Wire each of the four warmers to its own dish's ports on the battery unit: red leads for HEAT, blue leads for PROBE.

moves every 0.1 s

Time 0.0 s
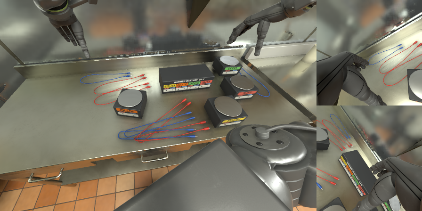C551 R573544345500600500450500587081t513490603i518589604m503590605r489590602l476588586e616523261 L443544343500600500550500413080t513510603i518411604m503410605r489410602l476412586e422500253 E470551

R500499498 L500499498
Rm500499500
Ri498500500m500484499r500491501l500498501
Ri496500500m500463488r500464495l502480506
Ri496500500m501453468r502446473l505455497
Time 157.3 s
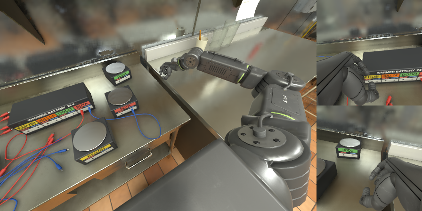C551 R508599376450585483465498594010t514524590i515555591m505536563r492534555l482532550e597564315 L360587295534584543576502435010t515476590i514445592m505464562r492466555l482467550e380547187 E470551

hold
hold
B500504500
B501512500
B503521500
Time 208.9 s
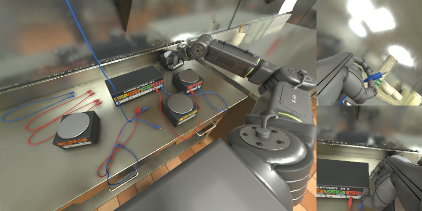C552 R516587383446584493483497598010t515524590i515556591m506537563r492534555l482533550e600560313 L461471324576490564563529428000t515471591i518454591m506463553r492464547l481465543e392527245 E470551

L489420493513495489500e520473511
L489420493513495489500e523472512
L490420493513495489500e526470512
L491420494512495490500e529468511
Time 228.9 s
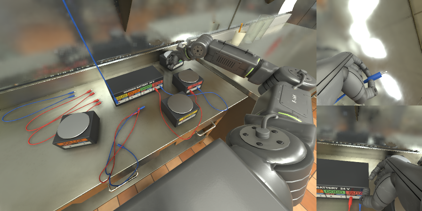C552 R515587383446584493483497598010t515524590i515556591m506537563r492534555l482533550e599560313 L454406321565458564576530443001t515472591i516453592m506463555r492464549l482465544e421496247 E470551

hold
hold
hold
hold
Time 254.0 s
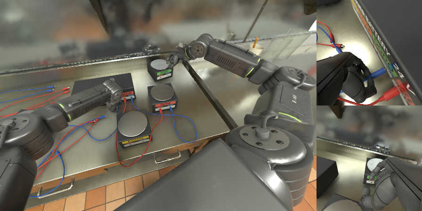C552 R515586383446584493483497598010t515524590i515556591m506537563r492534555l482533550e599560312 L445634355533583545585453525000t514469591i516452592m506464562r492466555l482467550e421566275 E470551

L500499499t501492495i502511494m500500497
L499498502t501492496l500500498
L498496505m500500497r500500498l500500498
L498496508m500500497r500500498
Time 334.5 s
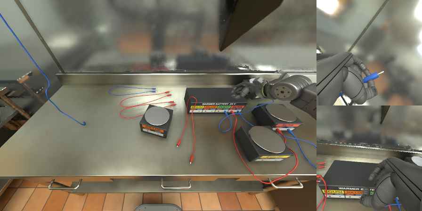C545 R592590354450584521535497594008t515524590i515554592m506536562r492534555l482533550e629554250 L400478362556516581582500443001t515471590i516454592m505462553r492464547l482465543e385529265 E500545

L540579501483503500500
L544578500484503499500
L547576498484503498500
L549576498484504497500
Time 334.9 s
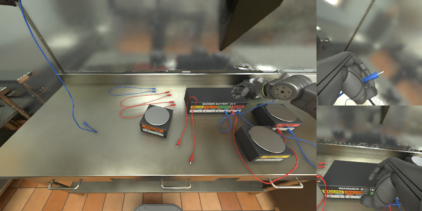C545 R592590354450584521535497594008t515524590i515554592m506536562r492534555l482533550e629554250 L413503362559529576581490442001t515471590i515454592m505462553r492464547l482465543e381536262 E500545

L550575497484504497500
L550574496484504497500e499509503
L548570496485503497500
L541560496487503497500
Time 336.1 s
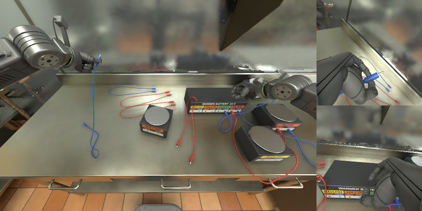C545 R592590354450584521535497594008t515524590i515554592m506536562r492534555l482533550e629554250 L446552359567547557574463444002t515473591i516454592m505463553r492464548l482465543e382544269 E500545

L509512498497501500500
L503504498
hold
hold
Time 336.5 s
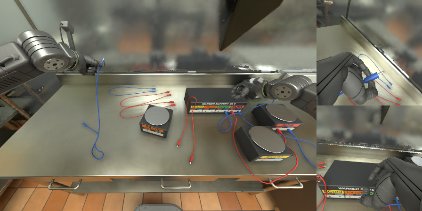C545 R592590354450584521535497594008t515524590i515554592m506536562r492534555l482533550e629554250 L448554359567548556574463444002t515473591i516454592m505462554r492465548l482465544e383544271 E500545

hold
hold
hold
hold
hold
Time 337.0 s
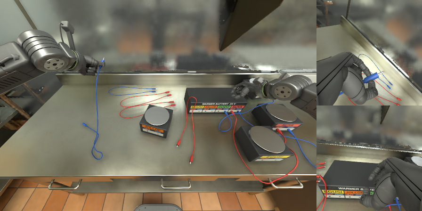C545 R592590354450584521535497594008t515524590i515554592m506536562r492534555l482533550e629554250 L448554359567548556574463444002t515473591i516454592m505462554r492465548l482465544e383544271 E500545

hold
hold
L500513498499500501500e500500500
L501529498498500502500e500505501
L502548497496501504500e500510502
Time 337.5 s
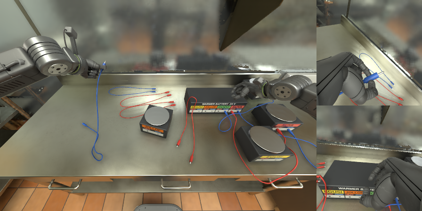C545 R592590354450584521535497594008t515524590i515554592m506536562r492534555l482533550e629554250 L448558359567549556574463444002t515473591i516454592m505462554r492465548l482465544e383544270 E500545

L503561496495501505500e500514503
L503569495494501506500
L504574494493501507500t500495498m500500501
L505574494492501508500i501505497
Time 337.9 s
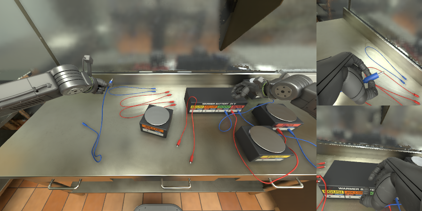C545 R592590354450584521535497594008t515524590i515554592m506536562r492534555l482533550e629554250 L449578358564556552576464445002t515473591i516454592m505463554r492465548l482465544e383549272 E500545

L506571493491502509500t500494497i501506497m500500499
L506559493490502510500t501493496i501507496r500499499e511512517
L505544493490502511500t501492496l500500499e512507518
L504526495492501508500t501491496i501508495e509502514
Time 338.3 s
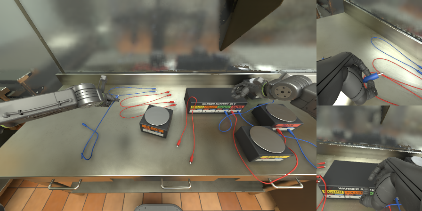C545 R592590354450584521535497594008t515524590i515554592m506536562r492534555l482533550e629554250 L451599356559568544578467447001t514472590i516454592m505463553r492464548l482465543e386554276 E500545

Lt501493497i501507496e506501509
Lt501496499i501505498
Li501504498
Lm500500501l501500501
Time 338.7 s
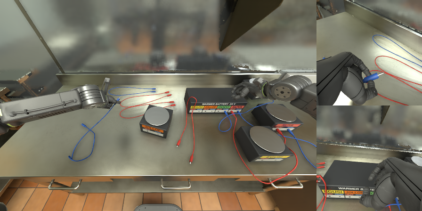C545 R592590354450584521535497594008t515524590i515554592m506536562r492534555l482533550e629554250 L451602356556572541579468448001t514472590i516454592m505463553r492464547l481465543e387555278 E500545

Lr500501501
hold
hold
hold
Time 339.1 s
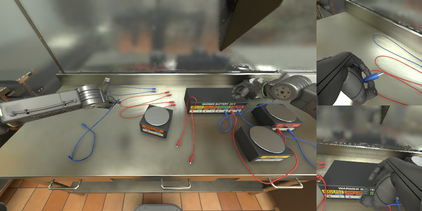C545 R592590354450584521535497594008t515524590i515554592m506536562r492534555l482533550e629554250 L451602356556572541579468448001t514472590i516454592m505463554r492465548l482465544e387554278 E500545

L500499499
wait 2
L500500499 B499498501
B497490505
B493480510
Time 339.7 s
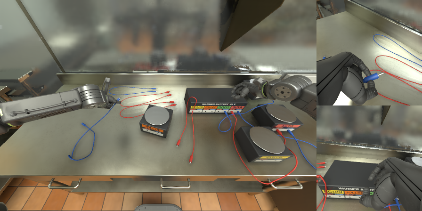C545 R592590354450584521535497594008t515524590i515554592m506536562r492534555l482533550e630554249 L452603355556572541579467448001t514472590i516454592m505463554r492465548l482465544e388554279 E500545

B489469516
B486460520
B484451524
B482445527
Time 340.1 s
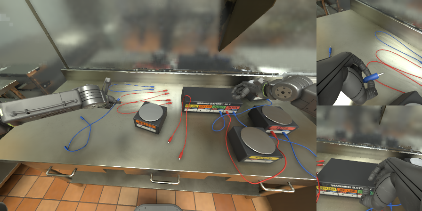C545 R592590354450584521535497594008t515524590i515554592m506536562r492534555l482533550e627554250 L452602356556572541579468448001t514472590i516454592m505463554r492465548l482465544e385555281 E500545

B480440530
B480438531
B480437532
B480438531
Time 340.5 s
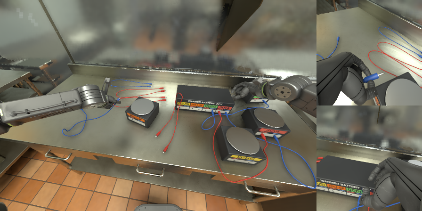C545 R592590354450584521535497594008t515524590i515554592m506536562r492534555l482533550e626554250 L451602356556572541579468448001t514472590i516454592m505463554r492465548l482465544e385555281 E500545

B480441529
B482447527
B485454524
B487462519
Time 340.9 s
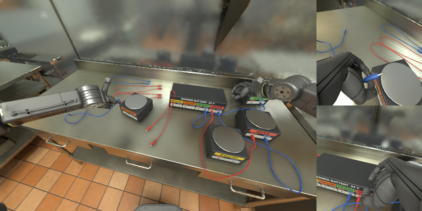C545 R591590354449584521535497594008t515524590i515554592m506536562r492534555l482533550e626554251 L451602356556572541579468448001t514472590i516454592m505463554r492465548l482465544e384555281 E500545

B490471514
B494482509
B498492504
hold
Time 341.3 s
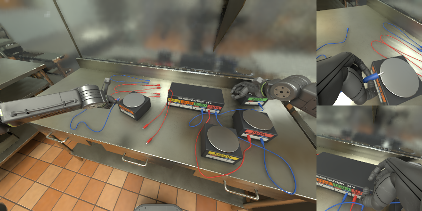C545 R591590354450584521535497594008t515524590i515554592m506536562r492534555l482533550e628554251 L450602356556572541579468449001t514472590i516454592m505463554r492465548l482465544e386555279 E500545

hold
hold
hold
hold
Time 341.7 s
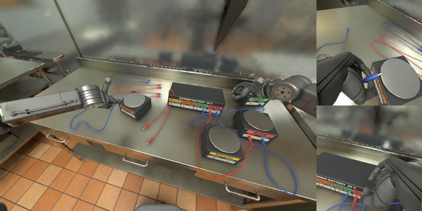C545 R592590354450584521535497594008t515524590i515554592m506536562r492534555l482533550e629554250 L451603356556572541579468448001t514472590i516454592m505463554r492465548l482465544e387555278 E500545

hold
hold
hold
L502502496495501505500
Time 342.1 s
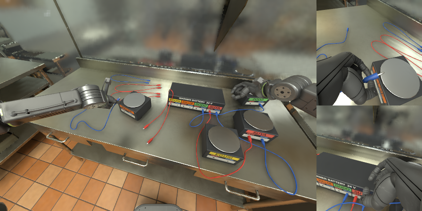C545 R592590354450584521535497594008t515524590i515554592m506536562r492534555l482533550e629554250 L451603356556572541579468449001t514472590i516454592m505463554r492465548l482465544e387555278 E500545

L506507493490502511500
L510522491486503516500
Re500501502 L512539490484503517500e527496531
L509555492487502514500e526503529
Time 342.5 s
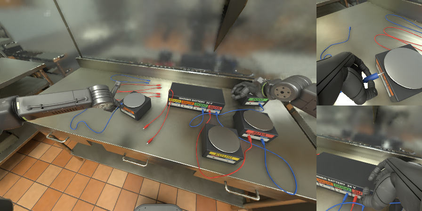C545 R592590354450584521535497594008t515524590i515554592m506536562r492534555l482533550e629554250 L454611353545585528583473450001t514472590i516454592m505463554r492465548l482465544e392554284 E500545

L505563494492501509500t502495498e521513521
L501563496496501505500i501506497e515521514
L499558496t502494497i501506496m500500499r500499499e511524509
L499547497t501493497i501507496l500500499
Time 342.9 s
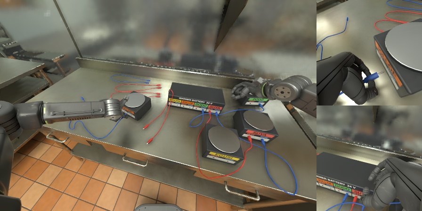C545 R592590354450584521535497594008t515524590i515554592m506536562r492534555l482533550e629554250 L455628352540589523584476451001t515472590i516454592m505463554r492465548l482465544e398559290 E500545

L499536498t501492496i501508495
L499522498t501491496
hold
L499504499t501494498i501506497
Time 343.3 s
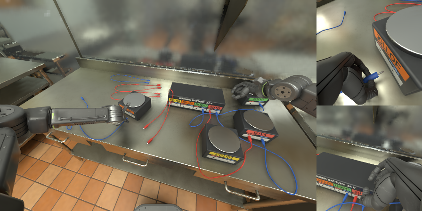C545 R592590354450584521535497594008t515524590i515554592m506536562r492534555l482533550e629554250 L454638351540589523584476451001t515472590i516454591m505463553r492464547l482465543e399563291 E500545

L499501499t501496499i501504498
Ll500500501
Lm500500501r500501501
hold
L501499500500501500500
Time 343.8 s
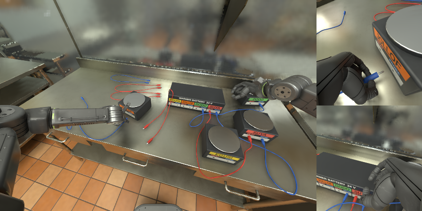C545 R592590354450584521535497594008t515524590i515554592m506536562r492534555l482533550e629554250 L454638352539589523584476451002t515473591i516454592m505463554r492465548l482465544e400563291 E500545

L504498502499503501500
L506497504499505501500
L507496505498506501500
L506497504499505501500
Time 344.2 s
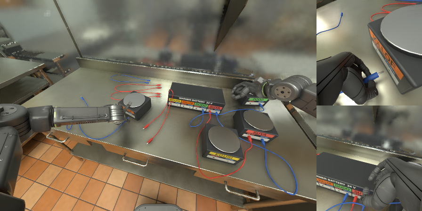C545 R592590354450584521535497594008t515524590i515554592m506536562r492534555l482533550e629554250 L456638352539589521582476448002t515473591i516454592m505463554r492465548l482465544e401563292 E500545

hold
hold
L500499499500501500500
L499499499
hold
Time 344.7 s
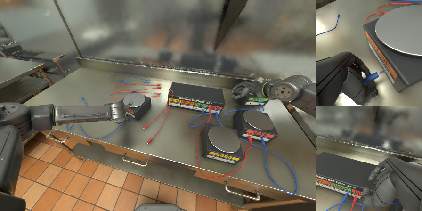C545 R592590354450584521535497594008t515524590i515554592m506536562r492534555l482533550e629554250 L457637353540590519580476445002t515473591i516454592m505463554r492465548l482465544e401563293 E500545

hold
L500499500t500494498i501505497
L500498500r499499499
L501498501i501506497m500500499l500500499
L501498501
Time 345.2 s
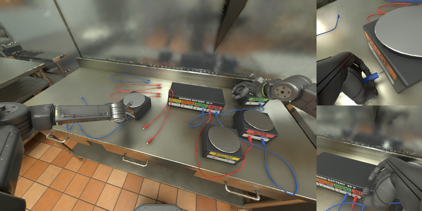C545 R592590354450584521535497594008t515524590i515554592m506536562r492534555l482533550e629554250 L457637354539590519580476445001t515472591i516454592m505463554r491464548l482465544e402563293 E500545

L502499502t501494497r500500499
L502499503
L502499503
hold
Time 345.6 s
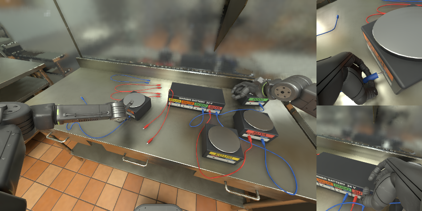C545 R592590354450584521535497594008t515524590i515554592m506536562r492534555l482533550e629554250 L458637355539590519580476445001t514472590i516454592m505463553r491464547l481465543e402563293 E500545

hold
Lt502493497i501507496
Lt502491496i501508495
Lt502490496i501510494
